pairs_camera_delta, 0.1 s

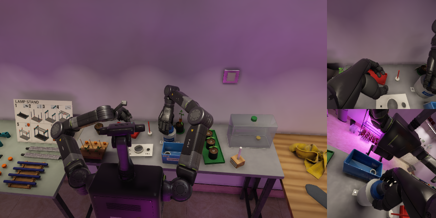R 33 115 1352, 6 77 64, -38 61 -70, 63, tips 15 8 125, 21 86 126, 4 86 125, -12 86 122, -27 88 110. L -192 62 1288, 53 57 63, 24 61 -75, 31, tips 15 -24 124, 23 -70 126, 6 -70 125, -10 -40 66, -21 -39 60. Base. Camera 1089, -5 -77 -64

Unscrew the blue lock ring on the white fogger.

R: position x=+0 y=+1 z=+0 rotation rx=+1.8 ry=+21.7 rz=+18.4 grip=+1 thumb thumb_x=+0 thumb_y=+0 thumb_z=+0 index index_x=+0 index_y=+0 index_z=+0 middle middle_x=+0 middle_y=+0 middle_z=+0 ring ring_x=+0 ring_y=+0 ring_z=+0 little little_x=-1 little_y=+2 little_z=-1 | L: position x=+0 y=+0 z=-1 grip=+1 thumb thumb_x=+0 thumb_y=+0 thumb_z=+0 index index_x=+0 index_y=+0 index_z=-1 middle middle_x=+0 middle_y=+0 middle_z=+0 ring ring_x=+0 ring_y=+0 ring_z=+0 little little_x=+0 little_y=+0 little_z=+0 | base forward=+0 left=+0 turn_left=+0.0
